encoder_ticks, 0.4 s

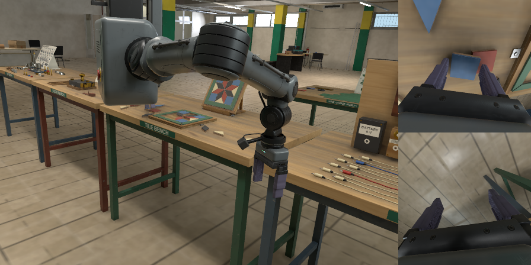R joints -24 100 8 122 -71 0 125, 332 -450 55, 0 0 -100, 0 100 0, 94. L joints 58 94 -80 60 -75 27 -106, 251 735 27, 7 -23 -97, 28 -93 24, 63. Torso joints 403. Base. Camera -165 -1126 460, 36 88 -30, 93 -36 5
1772,3190,2143,3436,1237,2043,3469,94,2702,3120,1135,2733,1197,2351,839,63,403,0,0,2048

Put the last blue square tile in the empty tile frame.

1772,3190,2143,3436,1237,2043,3469,94,2701,3155,1110,2783,1261,2374,878,63,404,0,0,2048
